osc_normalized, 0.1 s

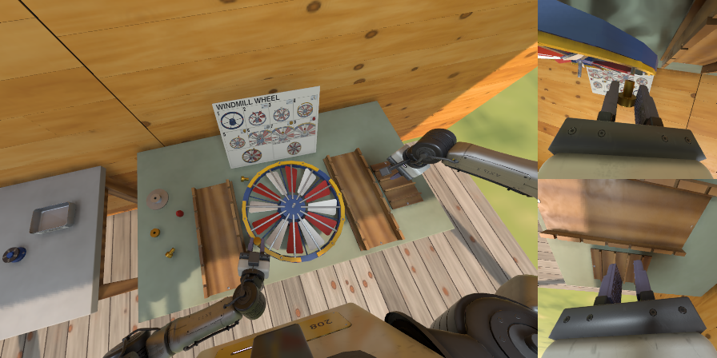R 356 -509 193, 0 1 -100, 95 32 0, 22. L 248 18 121, 81 -28 -52, 33 94 -1, 27. Base. Head -15 69. Camera 214 -14 801, 35 -9 -93, -26 -97 0

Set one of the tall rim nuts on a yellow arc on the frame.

[0.000, 0.000, 0.000, 0.000, 0.000, 0.000, 0.53, -0.001, 0.003, -0.005, -0.016, -0.036, 0.001, 0.99, 0.000, 0.000, 0.000, 0.000, 0.000]
